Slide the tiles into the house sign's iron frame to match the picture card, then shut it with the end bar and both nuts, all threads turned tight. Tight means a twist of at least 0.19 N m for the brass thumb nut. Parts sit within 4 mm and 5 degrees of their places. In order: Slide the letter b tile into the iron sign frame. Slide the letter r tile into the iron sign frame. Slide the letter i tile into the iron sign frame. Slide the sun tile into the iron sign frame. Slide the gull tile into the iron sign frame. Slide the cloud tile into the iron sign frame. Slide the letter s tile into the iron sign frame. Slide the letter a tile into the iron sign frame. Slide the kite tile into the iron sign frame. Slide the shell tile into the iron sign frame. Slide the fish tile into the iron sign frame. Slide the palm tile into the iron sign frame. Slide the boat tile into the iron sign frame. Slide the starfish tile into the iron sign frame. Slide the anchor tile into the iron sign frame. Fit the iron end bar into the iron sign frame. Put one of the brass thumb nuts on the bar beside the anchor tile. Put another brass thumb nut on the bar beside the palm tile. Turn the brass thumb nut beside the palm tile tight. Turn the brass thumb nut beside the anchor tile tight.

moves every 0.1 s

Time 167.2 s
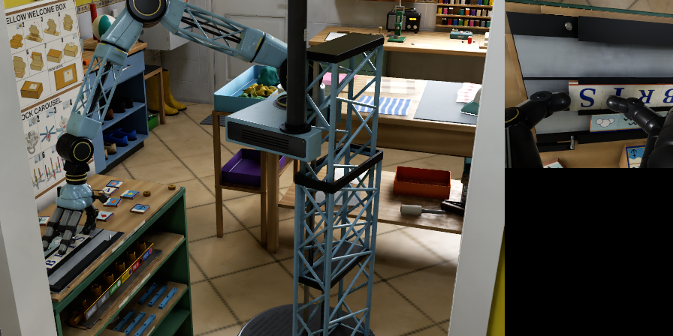C523 R365739666496599488467487407049t500463659i530625657m500535660r470624657e419578724

R492499478
R496499490
hold
hold
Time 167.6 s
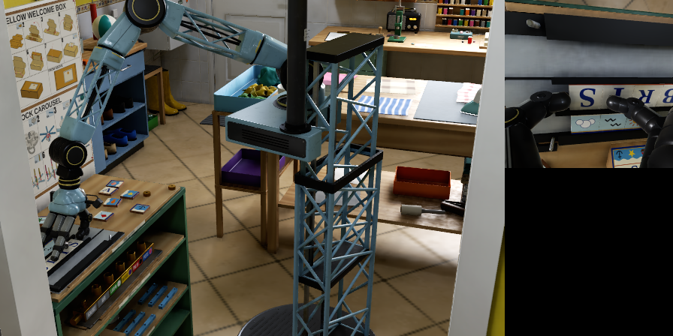C523 R363738660495599488467487407049t500463659i530625657m500535660r470624657e418580720

hold
R500496500
R500491500
R500485500
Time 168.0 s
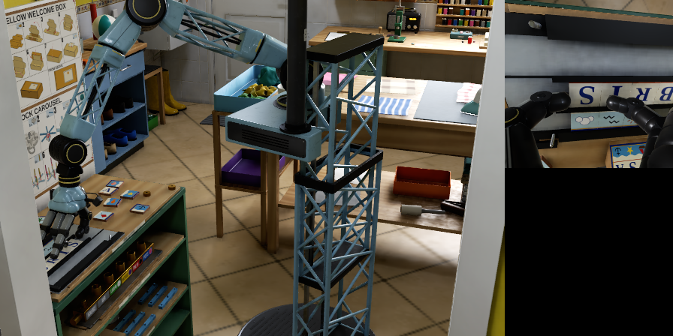C523 R363736660495599488467487407049t500463658i530625657m500535660r470624657e419579720

R501482502500501500500
R501486511500505500500
R502494522501510499500
R502498536501516499500
